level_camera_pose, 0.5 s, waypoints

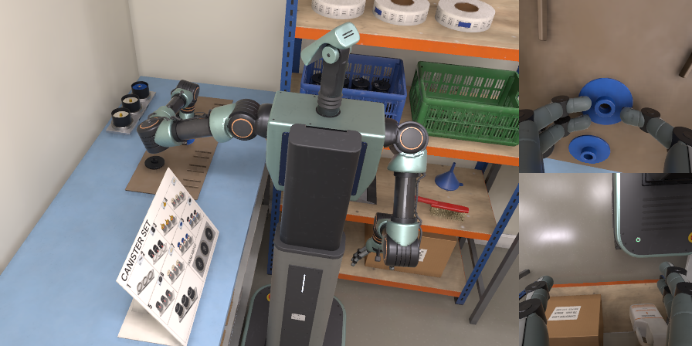R 491 1491 1182, 0 100 1, -99 0 17, 126, tips 0 -75 146, 12 74 147, -12 74 147. L -263 1204 1576, -12 99 4, 4 4 -100, 31, tips 0 25 130, 12 -23 131, -12 -24 131. Base. Camera 2070, 2 66 75, 100 -3 0
R623873546500600501401500517126t500500500i500500500m500500500 L434801644488599504504504400031t500500500i500500500m500500500 B500500500

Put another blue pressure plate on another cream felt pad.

R623873546500600500401500517126 L434802644488599504504504400023t500495500i500505499m500505500
